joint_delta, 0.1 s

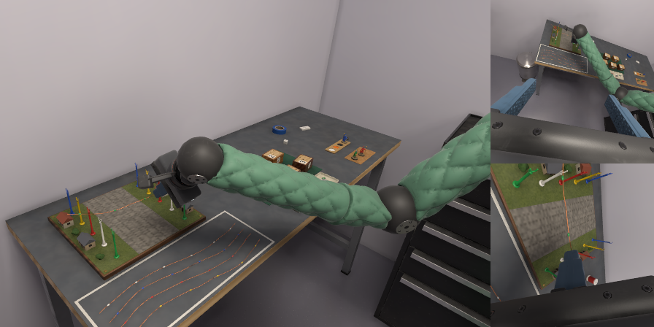R joints 29 13 0 84 -24 -86 136, 917 -511 141, 36 -60 -71, 44 -57 70, 0. L joints 46 39 -27 129 -99 80 9, 656 91 511, 28 -75 -60, -87 -46 16, 110. Torso joints 866. Camera 931 164 599, -27 -83 -49, -96 27 8

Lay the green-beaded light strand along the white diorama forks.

R503515490483514543479500
